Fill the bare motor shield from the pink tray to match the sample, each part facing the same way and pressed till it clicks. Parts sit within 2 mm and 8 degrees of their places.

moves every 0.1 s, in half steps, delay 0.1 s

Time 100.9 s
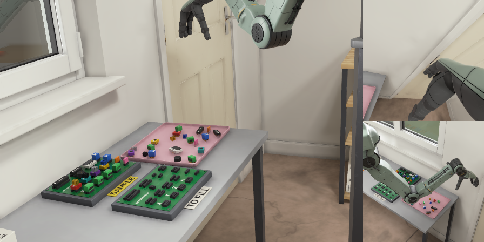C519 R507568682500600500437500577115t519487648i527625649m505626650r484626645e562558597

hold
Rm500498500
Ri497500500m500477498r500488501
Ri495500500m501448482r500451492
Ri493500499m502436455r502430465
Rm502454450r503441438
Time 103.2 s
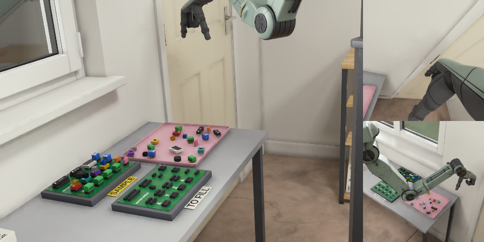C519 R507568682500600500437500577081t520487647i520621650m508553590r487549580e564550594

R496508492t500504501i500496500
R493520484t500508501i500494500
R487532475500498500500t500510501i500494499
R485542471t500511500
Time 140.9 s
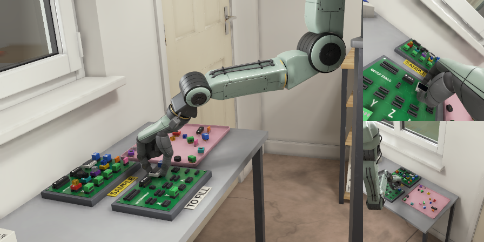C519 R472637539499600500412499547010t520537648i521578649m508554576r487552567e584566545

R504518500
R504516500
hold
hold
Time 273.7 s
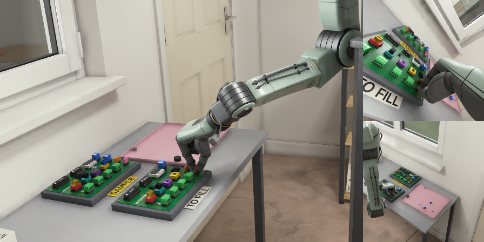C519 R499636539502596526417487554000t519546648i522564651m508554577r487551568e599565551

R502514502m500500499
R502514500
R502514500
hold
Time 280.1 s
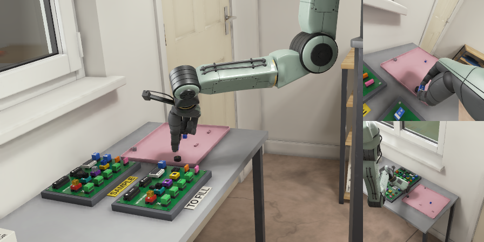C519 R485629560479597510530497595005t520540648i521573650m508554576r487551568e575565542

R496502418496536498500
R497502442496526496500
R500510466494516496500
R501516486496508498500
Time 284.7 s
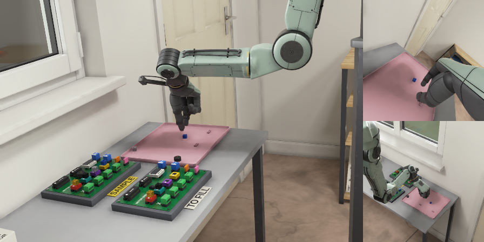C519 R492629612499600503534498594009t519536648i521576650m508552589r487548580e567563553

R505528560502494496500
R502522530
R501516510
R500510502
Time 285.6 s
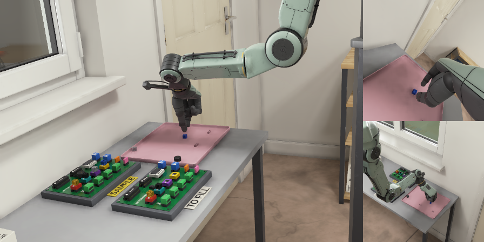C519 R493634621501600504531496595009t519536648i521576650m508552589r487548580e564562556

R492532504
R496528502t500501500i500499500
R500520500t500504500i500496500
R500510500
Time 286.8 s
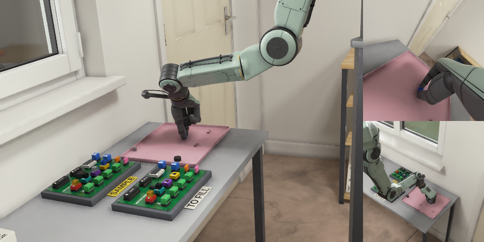C519 R491641620501600503530497595001t519541649i522569650m508552588r487548578e564562556

R493462408500460500500t501511497i501489497m500500496r500500496
R492452389500450500500i501490497m500500496r500500497
R490446381500446500500m500500496r500500497
R488458379498446500500t502511497m500500496r500501497
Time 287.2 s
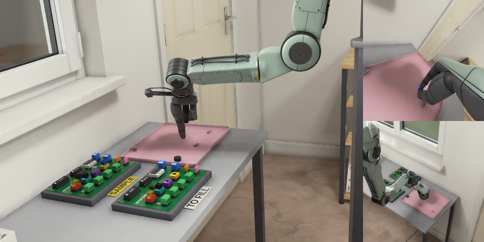C519 R489631599500600504499496600000t519541649i522568650m508552583r487548574e580565547

R488476377498446500500
R488490377498446500500m500500496r500501497
R490498377498444500500
R490502377498444500500m500501497r500501497
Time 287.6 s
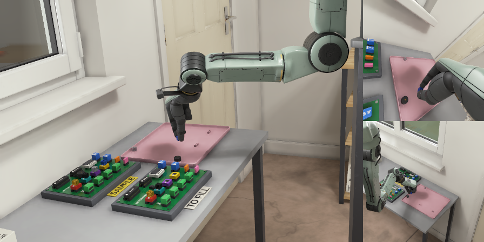C519 R487626573499600504459495591000t519541649i522568650m508553578r487549570e591566546

R488502379496446500500
R488500381496446500500
R488500385496448502500r499502499
R493502406496458500500
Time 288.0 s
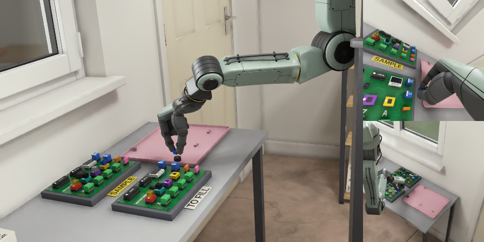C519 R484626546497600504426496567001t519541649i522568650m508554576r487550568e595565547

R496506430498468500500
R496512458498480500500
R499518482496492500500
R498518496
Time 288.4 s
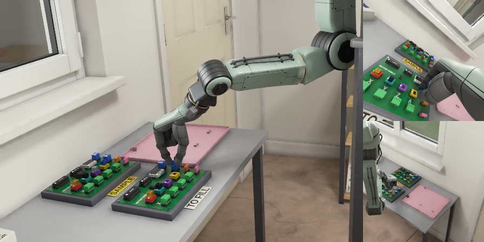C519 R483628533497600503414496551001t519541649i522568650m508554576r486552567e594566548

R500514500
R500508500
hold
hold
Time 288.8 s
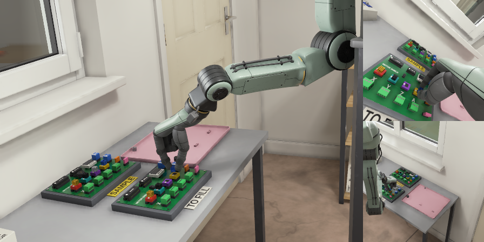C519 R483631533497600502414497551001t519541649i522568650m508554576r486552567e594566548

hold
R500504500502500502500
R502506500502502504500
R502506500
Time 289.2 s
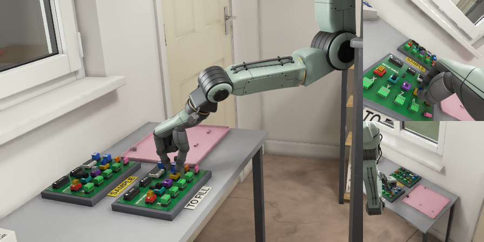C519 R483632533495600502414495551001t519541649i522568650m508554576r486552567e595565548

R500508498
R500508500
R500508500
R500508500
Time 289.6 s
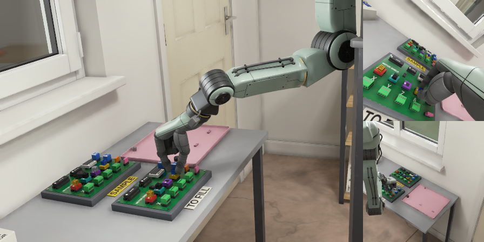C519 R483633533495600502414495551001t519541649i522568650m508554576r486552567e595565548

R500508500
hold
hold
R500504500t502508498i501493498
R500502500t501503499i501498499
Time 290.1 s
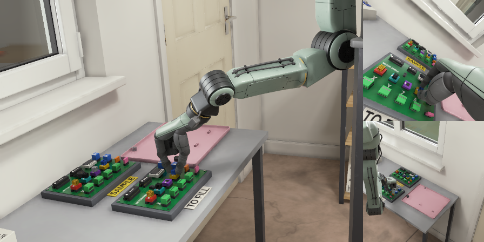C519 R483633533495600502414495551001t519541649i522568650m508554576r486552567e595565548

R500500500t500499500i500501500
R500498502
R500490502t500499500
R500482504
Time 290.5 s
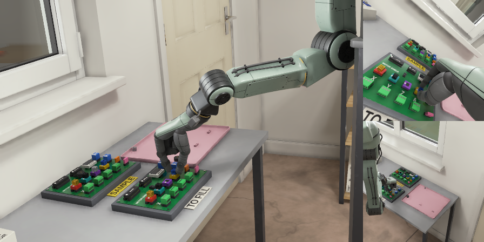C519 R483632533495600502414495552003t519539649i522569650m508554576r486552567e595566548

R501474522500498500500t500499500i499502500
R504472546500494500500t500495500i499507500m500500502r500499503
R505480568500490500500t501492500i499510500m500499506r500499506
R504492584500488500500i499510500m500499504r500499506
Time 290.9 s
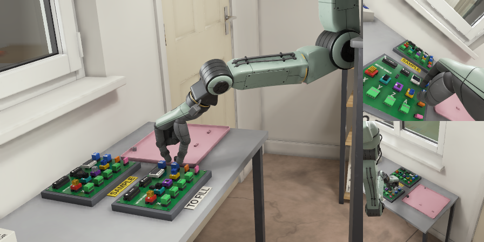C519 R484627542495600502412495548010t519535649i521575650m508553579r486551570e599565548

R504500588500486498500m500499508r500499506
R504506588500486498500t500499500m500500506r501499505
R506512588502488500500m500500506r501498505
R506518582502490500500
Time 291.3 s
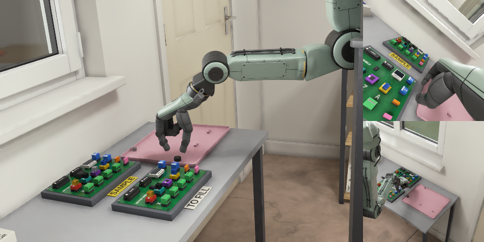C519 R485628562496600501408497538017t520531649i520581650m508552587r487550577e602565544

R505524568502490500500m500500503r500499502
R501526550502492500500
R501520526r500500501
R500512508
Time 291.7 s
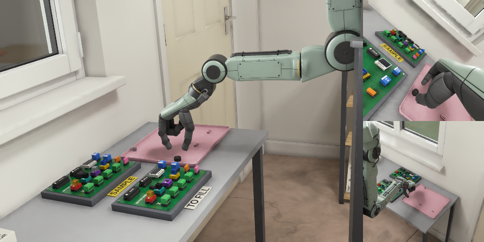C519 R485633573497600501406497533017t520531649i520581650m508552589r487549579e599565543

R500506500
R500502500
hold
hold
R498512492500500498500
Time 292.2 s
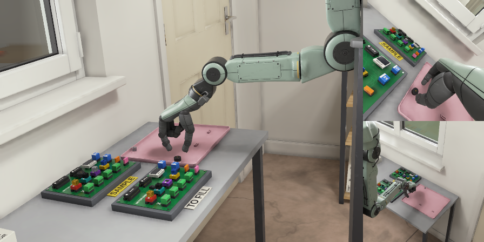C519 R485634573497600501406496533017t520531649i520581650m508552590r487549580e599565543

R497524486
R497528490
R500526498t500502500i500497500
R502520500t500506500i500494500
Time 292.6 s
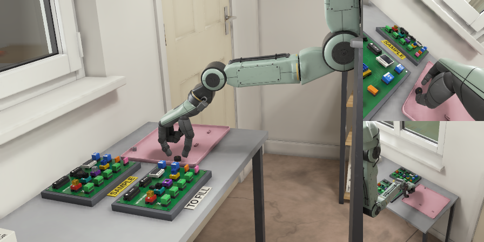C519 R485639571498600501406497533017t520531649i520581650m508552590r487549580e598565543

R502512500
R500506500t500505500i501494500
Rt500505500i501494500
Rt500501500i500498500
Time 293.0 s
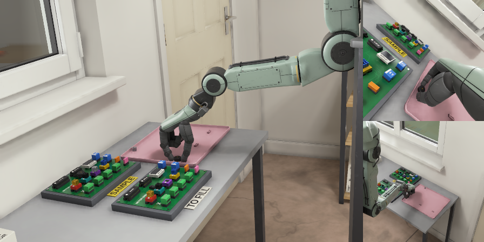C519 R485641571497600501406497533008t520536649i521575651m508552590r487549580e597565543

Rt500504498i500496498m500500499r500500499
R500500500500498500500t501508497i501492497m500500496r500500497
R500492502500492500500t501511497i502490497r500500496
R500484506500486500500m500500496
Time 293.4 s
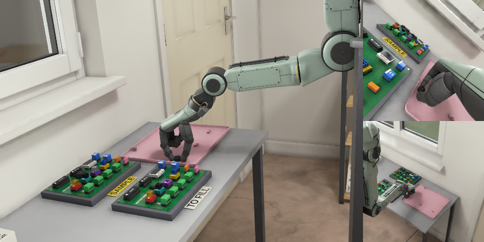C519 R485641571497600501405497532007t520537648i521574650m508552587r487549578e597565543

R499480510500476500500m500500496r500500497
R499480512500466500500m500500496r500500497
R499480514500462500500m500500496r500500497
R497484514498460500500i501490497m500500496r500501497
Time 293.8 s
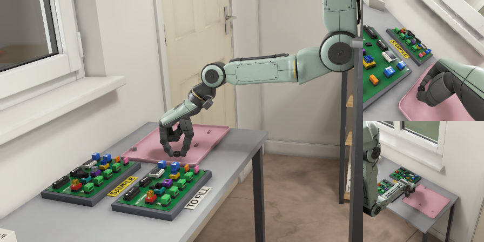C519 R485637573497600501401497511006t520538648i522574650m508553582r487549574e595565543

R497490516498456500500m500500496r500501497
R499494518500454500500
R499496518500450500500m500501497r500501497
R497498520500444500500
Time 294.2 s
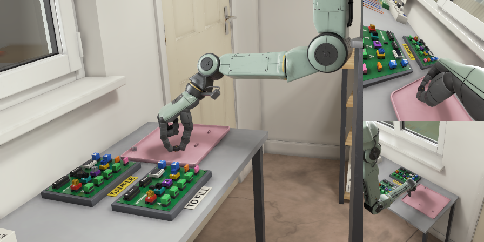C519 R485635577497600500403497478006t520538648i521574650m508553578r487550570e587566547

R497500522500438498500
R497500524500434498500r499501498
R497502524500434498500
R499510520500446498500
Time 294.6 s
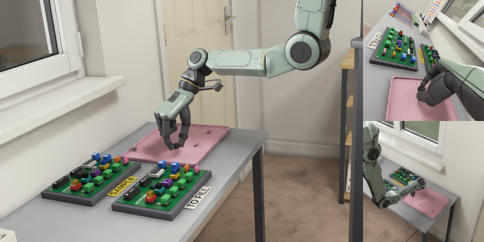C519 R484635581497600499424496435007t520538648i521574650m508554576r486551568e572564558

R499518514500464498500
R500524506500482498500
R502522502
R502518500
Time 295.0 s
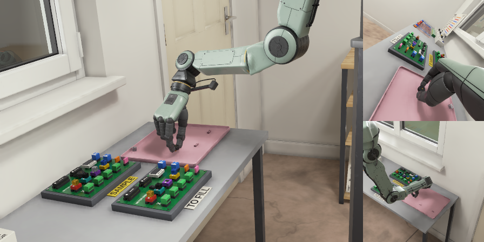C519 R484639584498600498441497419007t520538648i521574650m508554576r486551567e565562563

R500512500500500500500
R498506500
R500502500
hold
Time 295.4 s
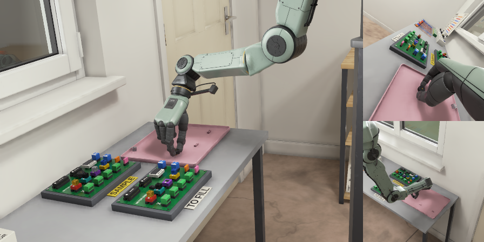C519 R484641584498600498441497419007t520538648i521574650m508554576r486551567e565561563

hold
Rt501508498i501491498
Rt500504499i500496499
Rt500499500i500501500
hold
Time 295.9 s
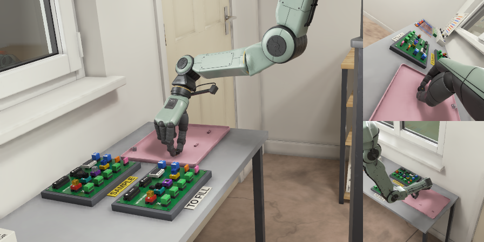C519 R484641584498600498441497419007t520537648i521574650m508554576r486551567e565561563

Rt500499500
Rt500499500i500501500
Rt500498500i500502500
Rt500496500i499504500
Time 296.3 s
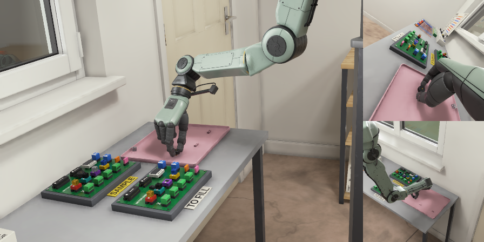C519 R484641584498600498441497419010t520535649i521576650m508554576r486551567e565561563

Rt500497500m500500502r500499502
Rm500499506r500499506
Rm500499505r501497508
Rm500499508r501498508
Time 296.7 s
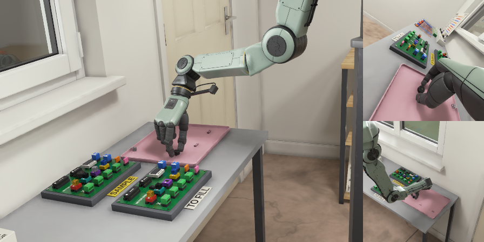C519 R484641584498600498441497419014t519533649i520580650m508553581r486550572e565561563

Rr501499506
R500494500500504500500m499500506r500500504
R500486500500512500500
R500476502500532500500t500499500i500501500m500500503
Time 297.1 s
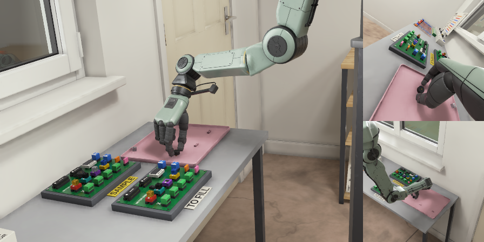C519 R484640584498600498438497422014t519533649i520580650m508552588r487548579e567562562

R502470504500554500500r500500501
R504476504500568500500
R502486504500572500500
R500494502500570502500
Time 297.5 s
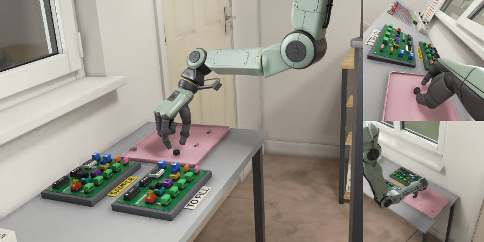C519 R484634585498600499409497459015t519532649i520581650m508552589r487548580e579565553

R500498502500564502500
R500500504500558500500
R500500502500546500500
R502500502502534502500
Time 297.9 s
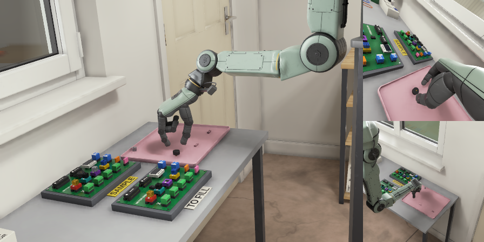C519 R484634586497600499400497501016t519532649i520581650m508552589r487548580e588566546

R500502500502520502500
R500502498502508500500
R500500500
R500498502500500500500
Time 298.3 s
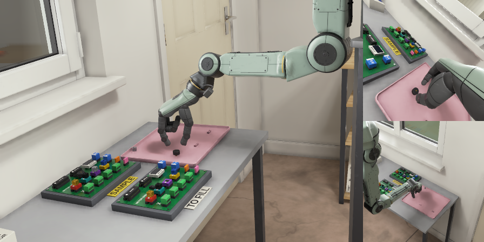C519 R484634586497600501401497511016t519532649i520581650m508552589r487548580e590566545

hold
R500500500
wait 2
R500512492
R501524486
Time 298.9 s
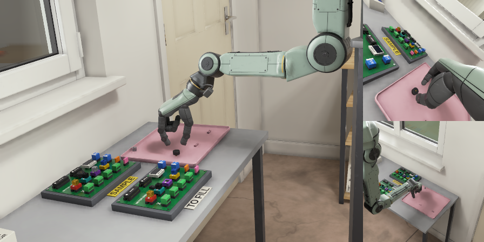C519 R484634586496600500401496510016t519532649i520581650m508552589r487548580e590566545

R501528490
R500526496t500502500i500497500
R500520500t500505500i500493500
R500512500i501493500
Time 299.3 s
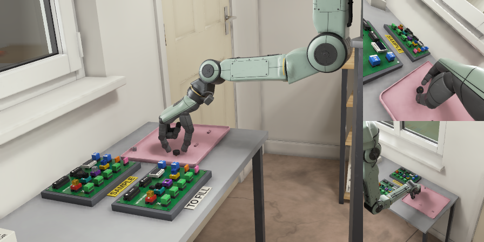C519 R484640584497600500401497510014t519533649i520579651m508552589r487548580e590566545

R498504500500500500500t500504500i501493500
R500502500t500504500i501493500
Rt500502500i500496499
Rt501506498i501493497m500500497r500500498
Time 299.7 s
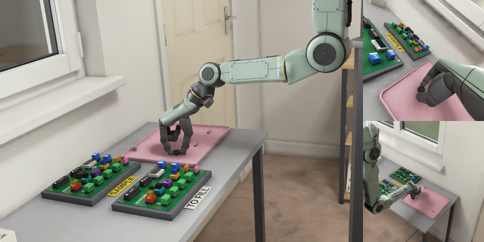C519 R484641584497600500401497510007t519536649i521573651m508552589r487548580e590566545

R500500498t502510497i502490496m500499496r500500496
R496492492500494500500t502512497
R493480478500484500500t501512497i501489497m500500496r500500496
R486470451500468500500i501489497m500500496r500500497
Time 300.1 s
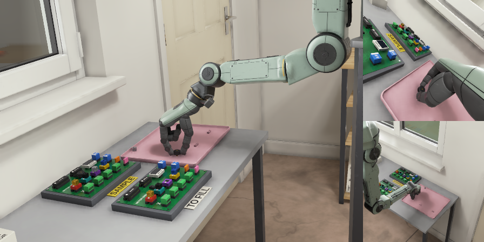C519 R484640583497600500400497507006t520536648i522572650m508551586r487548576e590566545

R482462425500450500500m500500496r500500497
R477452407500440500500m500500496r500501497
R475446401498434500500
R475460399498432500500m500500496r500501497
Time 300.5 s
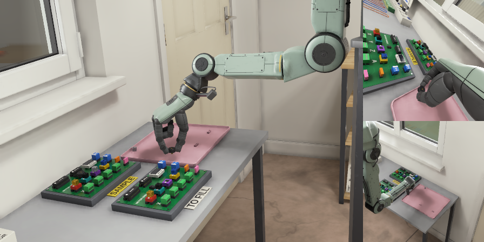C519 R480631565497600500405497469006t519537648i521572650m508552580r487549572e586566547

R473478398498432500500
R473490397496432498500t502512497m500501498r500501497
R475496397496434498500
R475500399498434500500m500502499r500501498
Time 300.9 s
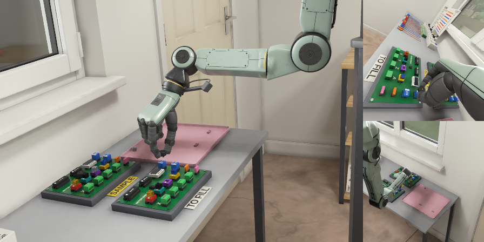C519 R474627543498600499432498426006t519537648i521572650m509552577r487550569e573564549

R477502405498436500500
R480508421496448500500
R485518441496462500500
R492524468498478500500
